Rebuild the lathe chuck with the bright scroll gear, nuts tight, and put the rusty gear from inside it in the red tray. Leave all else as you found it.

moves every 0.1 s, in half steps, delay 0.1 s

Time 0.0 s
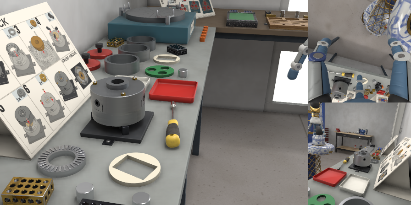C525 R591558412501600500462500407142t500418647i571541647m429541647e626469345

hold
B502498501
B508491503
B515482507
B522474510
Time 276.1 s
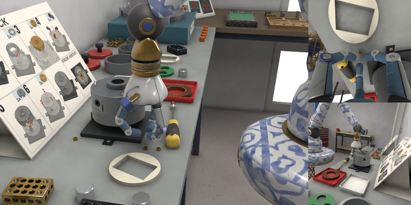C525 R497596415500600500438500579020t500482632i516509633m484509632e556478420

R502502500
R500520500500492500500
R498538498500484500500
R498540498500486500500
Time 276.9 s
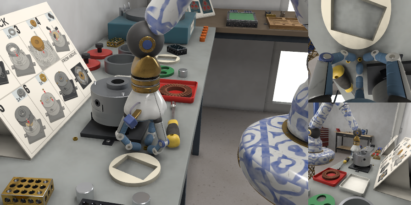C525 R497605414500600500432500573020t500482632i516509633m484509633e550482421

Rt500502500i498499500m502499500
Rt500505500i496498500m504498500
Rt500505500i496498500m504498500
Rt500504500i496498500m504498500
Rt500504500i496497500m504498500
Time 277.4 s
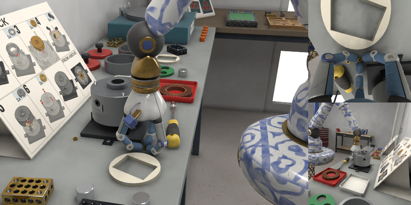C525 R497605414500600500432500573013t500486632i513507633m487507633e550482420

Rt500504500i496497500m504497500
Rt500504500i495497500m504497500
Rt500500499i499500499m501499499
Rt500502498i496498497m504498497
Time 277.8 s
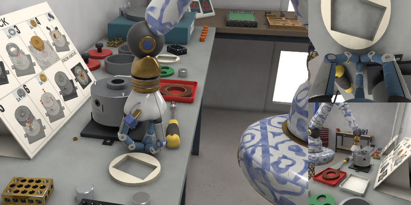C525 R497605414500600500432500573005t500490633i509505634m491505633e550481420

Rt500503497i495497495m505498495
Ri496498497m504498497
Ri495497496m505497496
Rt500504498i494497496
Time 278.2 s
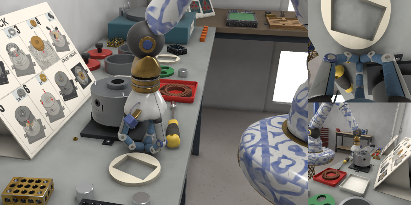C525 R497605414500600500432500573005t500490632i509505633m491505632e550481421

Rt500505497i493496495m506496495
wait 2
R500494502
R500484500500498500500
R500462500500474500500
R498440500500446500500
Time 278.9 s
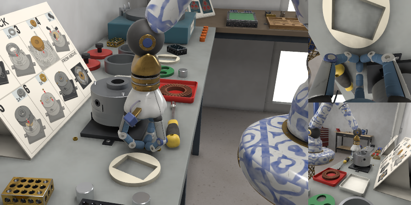C525 R497603414500600500431500573005t500490632i509505633m491505632e551481421

R498418500500422500500
R498404502500406500500
R497402510500398500500
R494410519500396500500
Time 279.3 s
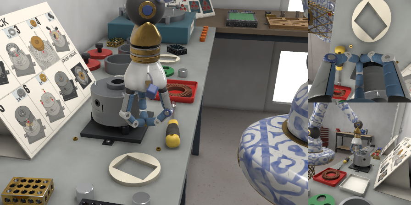C525 R497586415500600500403500525005t500490632i509505633m491505632e562476422

R491424535500394500500
R489438553502394500500
R483454574502396500500
R481468586502396500500
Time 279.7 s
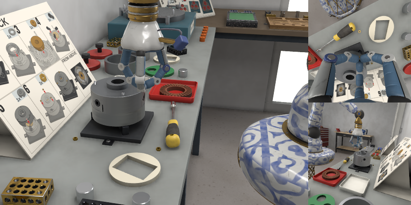C525 R496569422500600500415500448005t500490632i509505633m491505632e569473424

R481480592502396500500
R481490590502396502500
R484506580502398502500
R487522566502400500500
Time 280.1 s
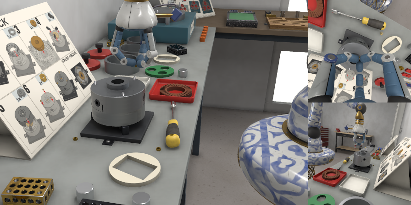C525 R491564442500600500478500402005t500490632i509505633m491505632e567475432

R490542545502408500500
R495554527502422502500
R499542510500452502500
R500522502500484502500e497506514
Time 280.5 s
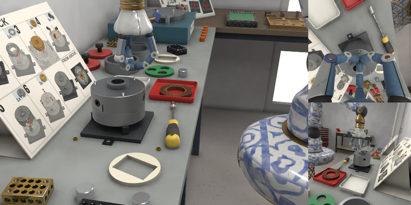C525 R489572452501600500546499411005t500490632i509505633m491505632e562479440

hold
R502502498
hold
hold
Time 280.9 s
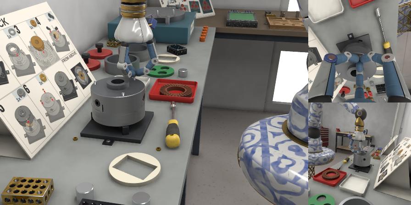C525 R489575453500600500552500415005t500490632i509505633m491505632e562480442

R500502502500498500500
R500506502
hold
hold
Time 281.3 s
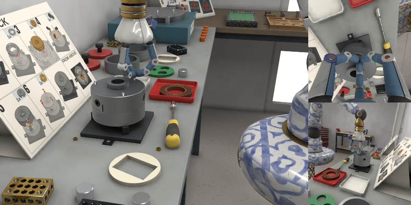C525 R489576453500600500553500415005t500490632i509505633m491505632e562480442

hold
R500502500
R500504500500508500500
R500502500494546503500
R500502502488584505500
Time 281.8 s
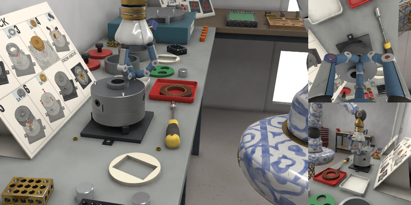C525 R489576453500600499546500411005t500490632i509505633m491505632e562480442

R500502502490602503500
R500502500494606497500
R498502500493606495500
R498502500493604495500
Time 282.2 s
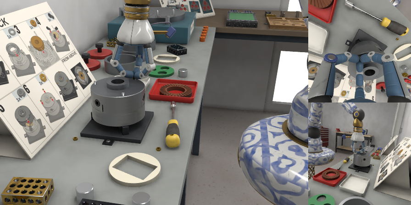C525 R489577453496600495471494405005t500490632i509505633m491505632e562478439

R498502500493604495500
R498502502493606495500
R498502502493606495500
R498502502493604493500
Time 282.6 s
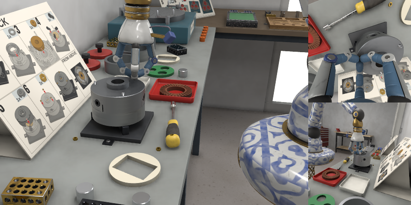C525 R489577453495600494411493456005t500490632i509505633m491505632e561478436

R498502502493604493500
R500502502493606495500
R500502502495606494500t500505496m505496496
R500502502493604493500
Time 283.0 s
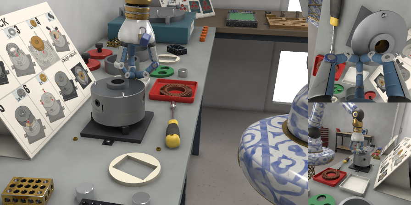C525 R489577452495600494406497535005t500490632i509505633m491505632e560478433

R500502502493604495500
R500502502493606495500
R500502502493606493500
R500502502493604493500
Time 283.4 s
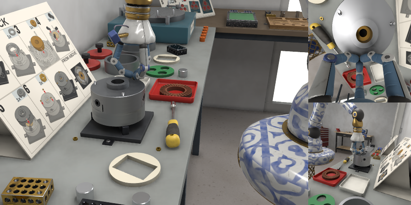C525 R489577453494600493461504592005t500489632i509504632m491505632e559477430

R500502502493604495500
R500502502493604495500t500506496m505497498e497500494
R500502502493604493500
R498502502493606493500
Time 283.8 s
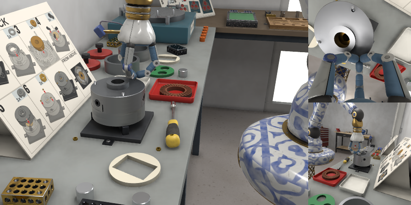C525 R489577453494600493539509592005t500489632i509504632m491504632e558477427

R498502502493606493500
R498502502493598495500
R498502502498560496500
R498502502500520498500
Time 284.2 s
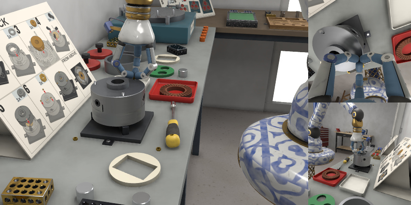C525 R489577452494600493591509540005t500489632i508504632m490505633e557478425

hold
hold
R500500502500490500500t500503498i497498498m503498498
R500500502502476502500t500499500i500499500m501500500
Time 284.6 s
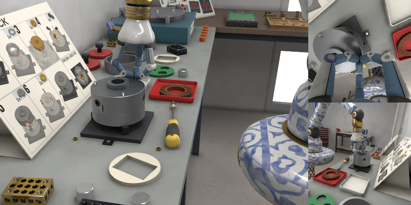C525 R489577452494600493593508537005t500489632i508504632m490505633e557478424

R498498502504442504500i501501500m499501500
R498498500507410505500t500498500i502501500m498501500
R500498500507396507500t500497500i503502500m498502500
R500498500507392507500t500497500i503502500m498502500
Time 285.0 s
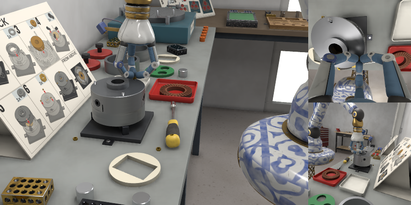C525 R489576453494600494562509578008t500488633i509505632m489505633e558478426

R500500500507392507500t500497500i503502500m498502500
R500500500507394507500
R500500500507394507500
R500500500507394507500
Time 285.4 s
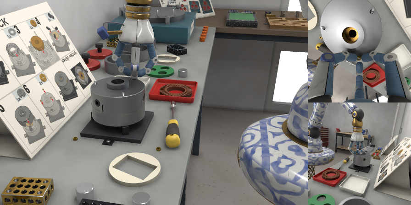C525 R489576453494600494485505599014t500484633i512507632m487507633e559477429

R500500500507394505500
R502500500507394505500
R500500500507394507500
R500498500507394507500
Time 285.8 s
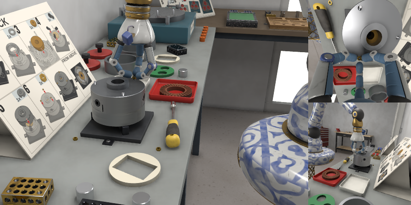C525 R489576453494600493417499556015t500484633i513507632m487508633e560477431

R500498500507394507500
R500500500507394507500
R500500500507394507500
R500500500507394507500
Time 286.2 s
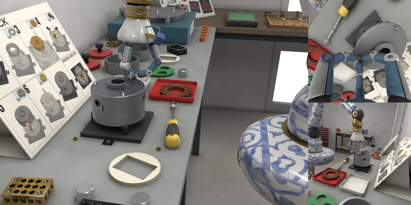C525 R489576453494600493403493478015t500484633i513507632m487508633e561478434

R500500500507394507500
R500500500507394507500t500503500i498499501m503499500
R500502498507394507500t500505500i496498501m505497500
R500504498507402507500t500505500i496498500
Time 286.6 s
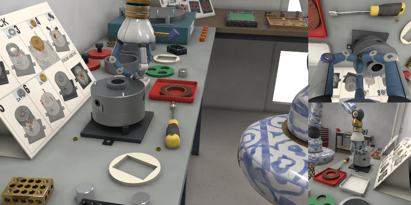C525 R489576453494600493451491413012t500486633i512507633m488507633e562478438

R500502500505440506500t500505500i495497500m505497500
R500500502502486502500t500502500i499500500m505497500
R500502500498542496500t500501499i498498498m502499498
R500502500493588493500t500503497i495496495m505497495
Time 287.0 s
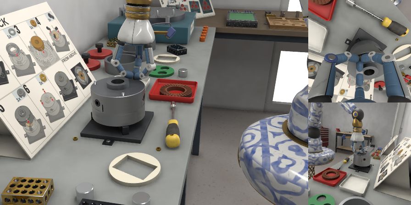C525 R489577453494600494480492402005t500490633i510506634m492505634e563478439

R500502500491608493500
R500502502491612493500
R500502502491610491500i494496496
R500502500491608491500t500504497i493496495m506497496
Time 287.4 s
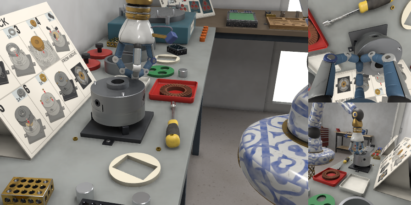C525 R489577453494600493415491448005t500489632i509506633m492504632e562478436

R500502500491608493500
R500502500493608493500
R500502500493608491500
R500502500491608491500
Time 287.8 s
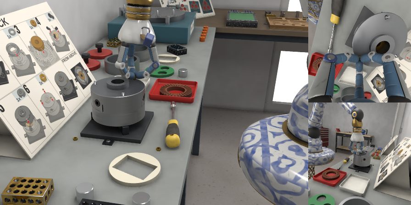C525 R489577453493600493404496528005t500489632i509505633m492504632e561477433

R500502500491608493500e497500494
R500502500491608493500
R500502500491608493500
R498502500491608491500
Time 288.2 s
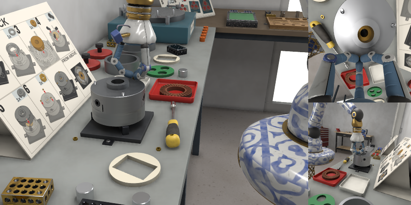C525 R489577453493599492457504590005t500489632i509505632m492504632e560477431

R498502500491608491500t500506496i493496495m507498496
R498502502491608493500
R498502502491608493500
R498502502491606491500
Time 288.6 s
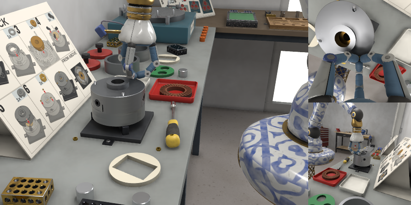C525 R489577452492599492538511592005t500489633i509505632m491504632e559477428

R498502502491608491500
R498502502493602493500
R498502502495562494500
R498502502498520498500
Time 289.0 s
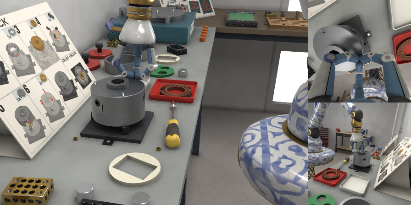C525 R489577452492599492591511540005t500489632i508505632m491504633e558477425

hold
Ri495495496
Rt500504497i496496497m506498496
R498500502502492500500t500501499i499499499m502499499
R498500502502478502500t500499500i501500500m499500500
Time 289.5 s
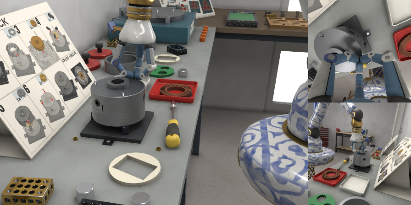C525 R489577452492599491593510536005t500489632i508505632m491504633e557478424

R498498502505442506500t500498500i501501500m499501500
R500498502507408507500t500497500i502502500m498501500
R500498502509396509500t500497500i503502500m498502500
R500498500509394509500t500497500i503502500m497502500
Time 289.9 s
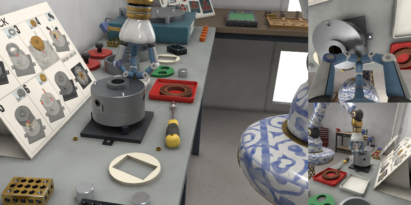C525 R489577453493599492570511571008t500487632i509506632m489505633e558477426

R500498500509394509500i503501501m498502500
R500500500507394509500
R500500500507394509500
R500500500509394509500
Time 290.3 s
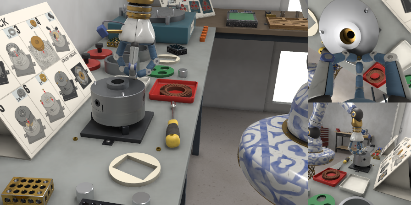C525 R489576453492599491495508600014t500485632i512508632m487507633e559477429

R500500498509394509500
R500500500509394507500
R500500500509394509500
R500500500509394509500
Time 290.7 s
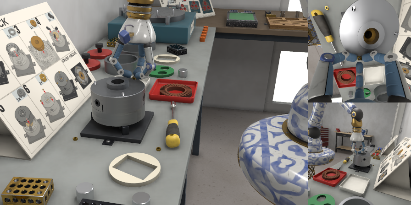C525 R489576453492599491423500564015t500485632i513508633m487507633e560477431

R500500500509394509500
R500500500509394509500
R500498500509394509500
R500498500509394509500
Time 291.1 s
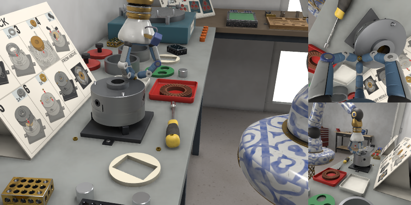C525 R489577453492599492401491488015t500485632i513508633m487507633e562477434

R500500500509394509500
R500500500509394509500t500503500i498498500m503499500
R500502500509394509500t500505500i496497500m505498500
R500504500507402507500t500505500i496497500
